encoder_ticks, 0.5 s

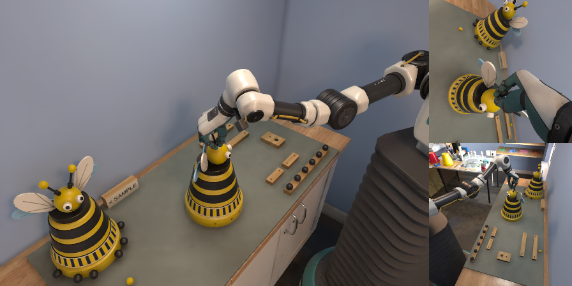R joints 76 -7 37 -22 -93 13, 678 -220 319, -25 -17 -95, 94 -29 -20, 1, tips 16 38 124, 24 51 125, 6 58 125, -11 43 56, -22 42 51. Torso joints 443. Base. Camera 924 481 928, -25 -73 -63, -94 33 -1
2917,1969,2471,1794,992,2191,1,16,38,124,24,51,125,6,58,125,-11,43,56,-22,42,51,443,0,0,2048

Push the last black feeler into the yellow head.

2911,1971,2476,1794,994,2190,0,15,51,120,23,48,125,6,47,120,-11,44,55,-22,42,51,443,0,0,2048
